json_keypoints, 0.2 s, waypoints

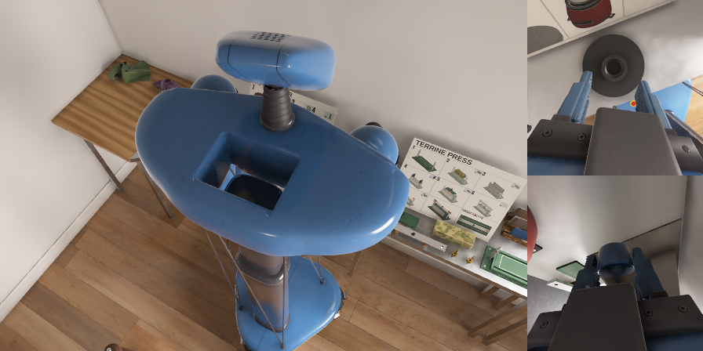R 528 -254 73, -8 -44 -90, 95 -31 6, 46. L 382 191 89, 31 -20 -93, -56 -83 0, 60. Base. Camera -506 -278 1549, 45 28 -85, 44 -89 -6
{"right": {"points": [537.4, -202.0, 181.0, 496.2, -244.2, 71.4, 558.9, -264.6, 75.6]}, "left": {"points": [345.2, 215.2, 200.8, 360.0, 157.6, 89.3, 404.3, 223.7, 89.4]}, "base": [0.0, 0.0, 0.000]}

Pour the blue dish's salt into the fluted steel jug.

{"right": {"points": [545.3, -199.8, 129.8, 501.7, -251.2, 26.6, 555.7, -267.2, 27.2]}, "left": {"points": [345.6, 215.3, 200.4, 360.7, 158.0, 88.7, 404.2, 224.5, 88.8]}, "base": [-0.1, 0.2, 0.001]}
